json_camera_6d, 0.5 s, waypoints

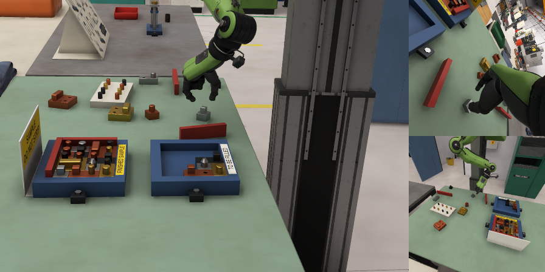R -6 -100 1445, 11 68 72, -99 6 9, 20, tips 15 22 125, 15 71 125, 7 43 74, -10 40 66. Base. Camera 558, 4 -92 -39
{"arm": {"position": [-0.006, -0.100, 1.445], "rotation": [-0.014, 0.727, -0.686, -0.994, 0.063, 0.087], "gripper": 0.020, "thumb": [0.015, 0.022, 0.125], "index": [0.015, 0.071, 0.125], "middle": [0.007, 0.043, 0.074], "ring": [-0.010, 0.040, 0.066]}, "base": [0.000, 0.000, 0.000]}

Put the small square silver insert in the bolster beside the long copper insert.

{"arm": {"position": [0.000, -0.106, 1.502], "rotation": [-0.371, 0.687, -0.625, -0.922, -0.191, 0.337], "gripper": 0.020, "thumb": [0.015, 0.022, 0.125], "index": [0.015, 0.072, 0.125], "middle": [0.007, 0.043, 0.073], "ring": [-0.010, 0.040, 0.065]}, "base": [0.000, 0.000, 0.000]}
